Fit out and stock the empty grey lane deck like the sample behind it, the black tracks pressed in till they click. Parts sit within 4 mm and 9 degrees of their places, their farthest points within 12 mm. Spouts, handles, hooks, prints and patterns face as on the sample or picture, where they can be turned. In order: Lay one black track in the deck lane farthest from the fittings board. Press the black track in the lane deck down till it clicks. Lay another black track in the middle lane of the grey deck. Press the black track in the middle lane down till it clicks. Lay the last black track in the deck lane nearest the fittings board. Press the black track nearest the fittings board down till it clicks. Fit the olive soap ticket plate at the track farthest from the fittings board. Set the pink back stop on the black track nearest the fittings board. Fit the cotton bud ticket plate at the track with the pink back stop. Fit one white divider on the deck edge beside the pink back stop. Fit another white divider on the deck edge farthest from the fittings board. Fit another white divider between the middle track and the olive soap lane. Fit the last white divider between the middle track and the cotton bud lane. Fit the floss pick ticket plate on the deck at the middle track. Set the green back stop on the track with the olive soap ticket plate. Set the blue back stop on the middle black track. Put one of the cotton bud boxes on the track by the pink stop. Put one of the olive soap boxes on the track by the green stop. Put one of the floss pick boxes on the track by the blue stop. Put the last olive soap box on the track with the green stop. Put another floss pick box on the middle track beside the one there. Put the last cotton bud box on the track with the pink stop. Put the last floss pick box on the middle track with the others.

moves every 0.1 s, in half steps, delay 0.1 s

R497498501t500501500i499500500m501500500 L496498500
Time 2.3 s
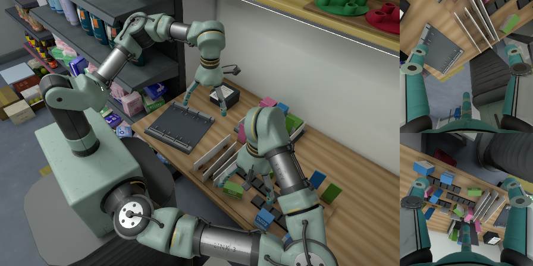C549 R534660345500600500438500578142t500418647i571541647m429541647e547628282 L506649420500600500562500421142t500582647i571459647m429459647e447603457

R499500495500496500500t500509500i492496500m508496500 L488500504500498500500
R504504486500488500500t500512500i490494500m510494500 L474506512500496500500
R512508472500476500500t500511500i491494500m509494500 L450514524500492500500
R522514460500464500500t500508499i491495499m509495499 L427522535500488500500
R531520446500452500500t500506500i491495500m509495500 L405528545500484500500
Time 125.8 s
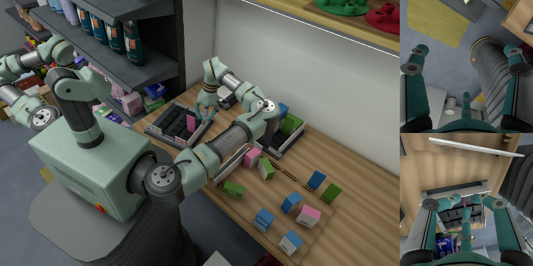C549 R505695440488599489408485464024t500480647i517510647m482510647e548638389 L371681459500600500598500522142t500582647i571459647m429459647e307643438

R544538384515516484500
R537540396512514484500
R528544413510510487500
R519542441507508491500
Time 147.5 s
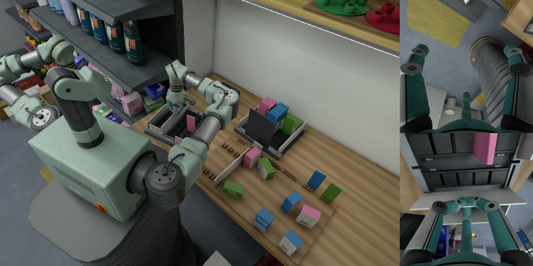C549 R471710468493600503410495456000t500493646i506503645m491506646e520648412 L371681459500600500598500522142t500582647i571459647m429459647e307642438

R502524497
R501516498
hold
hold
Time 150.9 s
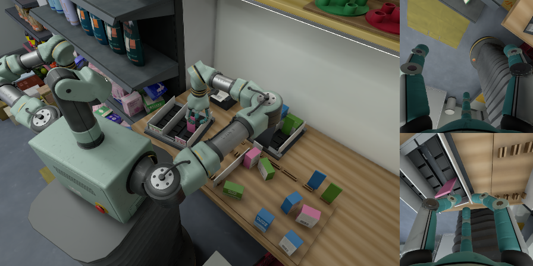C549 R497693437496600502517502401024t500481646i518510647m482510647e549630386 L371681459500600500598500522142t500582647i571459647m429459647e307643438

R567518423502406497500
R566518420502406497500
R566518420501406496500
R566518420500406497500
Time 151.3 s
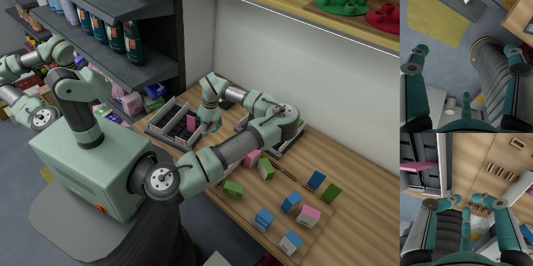C549 R508697425497600502565503424024t500481646i518510647m482510647e557629372 L371681459500600500598500522142t500582647i571459647m429459647e307643438

R567518423500406497500
R567518423500408497500
R565518421500408497500
R564518423500410497500
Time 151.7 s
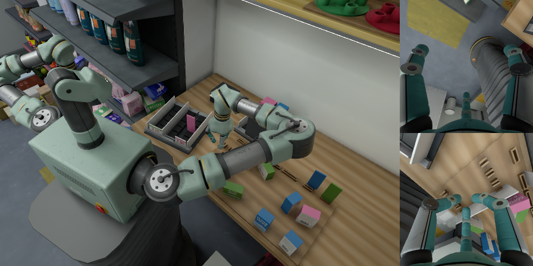C549 R519700412498600501595502468024t500481646i518510647m482510647e563628357 L371681459500600500598500522142t500582647i571459647m429459647e307643438

R558522431501418498500
R548528443501430498500
R531532461501454498500
R516534477500474497500
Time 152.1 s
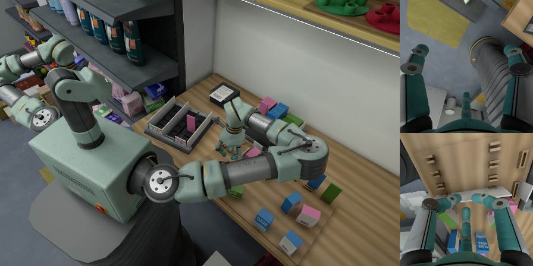C549 R529704401499600501599501515024t500481646i518510647m482510647e566630342 L371681459500600500598500522142t500582647i571459647m429459647e307643438

R506524489
hold
hold
R498498499500500500500
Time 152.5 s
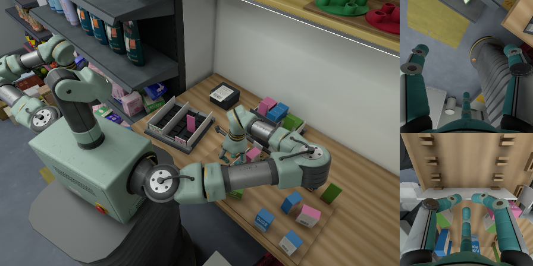C549 R531709398500600501596500527024t500481646i518510647m482510647e566632339 L371681459500600500598500522142t500582647i571459647m429459647e307643438

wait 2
R501498498
R501500498
R503512500
R502526501
R502536501499500502500
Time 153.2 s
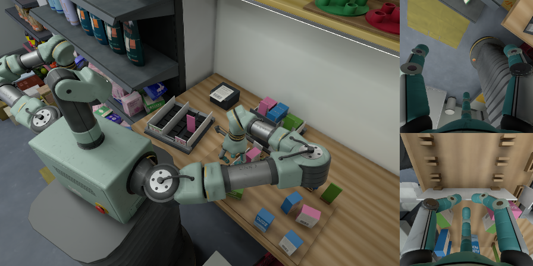C549 R531709398500600501596500527024t500481646i518510647m482510647e566632339 L371681459500600500598500522142t500582647i571459647m429459647e307643438

R500536500
R501524498
hold
hold
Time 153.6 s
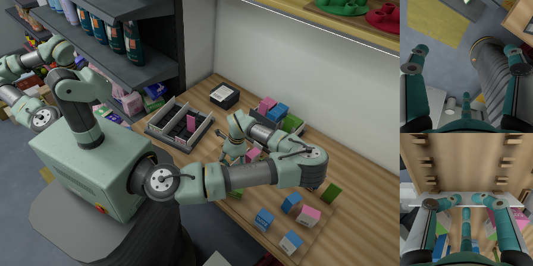C549 R532715398500600500596501527024t500481646i518510647m482510647e567635341 L371681459500600500598500522142t500582647i571459647m429459647e307643438

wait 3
R498498499
hold
hold
R498498499t500504500i495498500m505497500
hold
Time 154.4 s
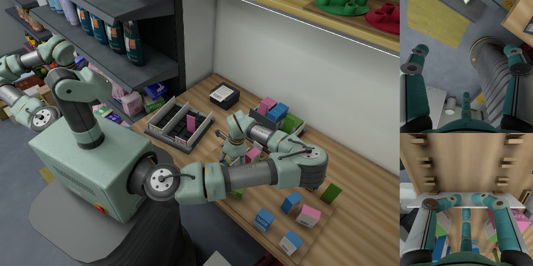C549 R532715399500600500596500527024t500481646i517510647m483510647e567636341 L371681459500600500598500522142t500582647i571459647m429459647e307643438

Rt500504500i495497500m505497500
Rt500504501i495497500m505497500
Rt500504501i495497500m505497500
Rt500505500i495497500m505497500
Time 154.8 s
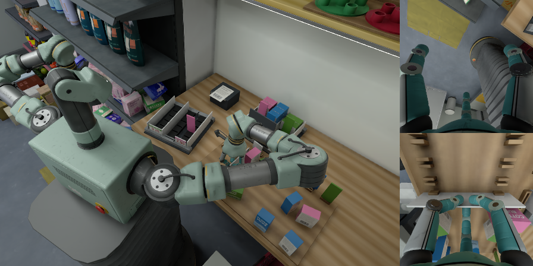C549 R532716399500600500596500527011t500486647i511507647m489506647e567636341 L371681459500600500598500522142t500582647i571459647m429459647e307643438

Rt500506499m501499499
Rt500506499i500500499
Rt500506499
Rt500502499i497499499m503498499
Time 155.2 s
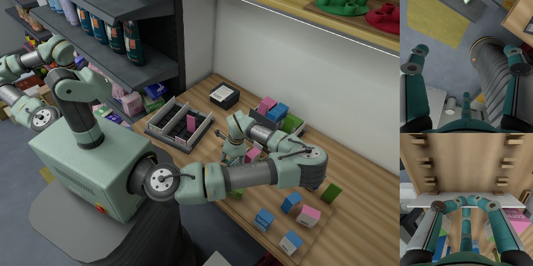C549 R532715399500600500596500527006t500491647i509505647m489507647e567636341 L371681459500600500598500522142t500582647i571459647m429459647e307643438

Rt500506496i490494495m511493494
Rt500511493i483491490m518489489
Rt500515491i481489487m521487486
Rt500514492
R500490497
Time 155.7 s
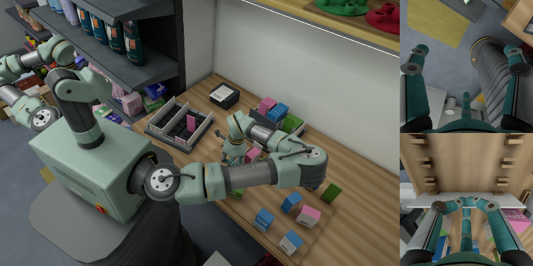C549 R532716399500600500596500527000t500493646i506503645m491506647e567636341 L371681459500600500598500522142t500582647i571459647m429459647e307643438

R498474499
R498448499
R497424500
R485412516500498500500
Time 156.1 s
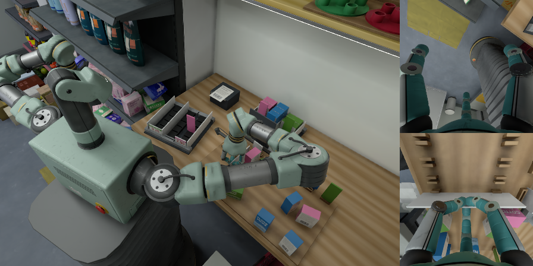C549 R532711399500600500596500526000t500493646i506502645m491506647e567634341 L371681459500600500598500522142t500582647i571459647m429459647e307643438

R462416544500496500500
R442428574500492500500e473446598
R425442594500490500500
R419450602500488500500
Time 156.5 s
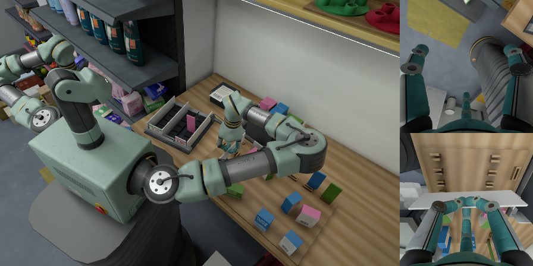C549 R526698406500600500596500529000t500493646i506502645m491506647e565627346 L371681459500600500598500522142t500582647i571459647m429459647e307643438

R415456604500488500500
R413456602500488500500
R415456601500488500500
R416456602503488500500
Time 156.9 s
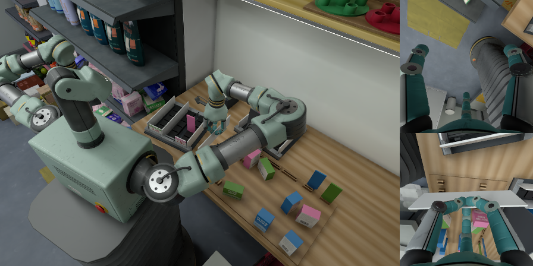C549 R512691424500600499593500536000t500493646i506502645m491506647e556620368 L371681459500600500598500522142t500582647i571459647m429459647e307642438

R416458602503488500500
R416458602502488501500
R416458602500488500500
R416462602500488500500
